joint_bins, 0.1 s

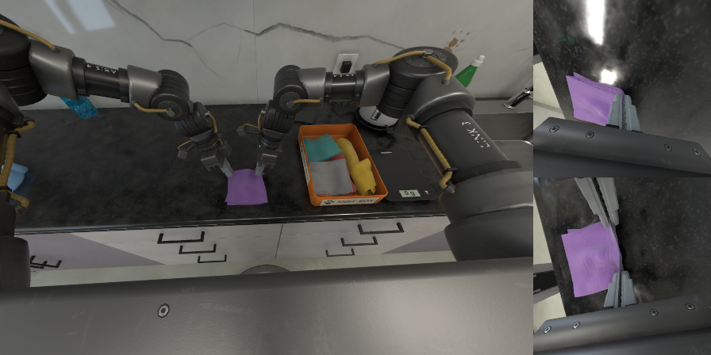R joints 93 11 -100 94 -64 12 86, 481 5 28, -14 29 -95, 99 2 -15, 2. L joints 106 22 -124 105 -43 18 -96, 482 105 28, -15 -29 -94, 99 -3 -14, 3. Torso joints 690. Base. Head -3 56. Camera 121 -4 523, 56 -3 -83, -5 -100 0

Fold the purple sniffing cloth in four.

128 128 128 128 128 128 127 1 128 128 128 127 128 128 128 2 128 128 128 128 128 128
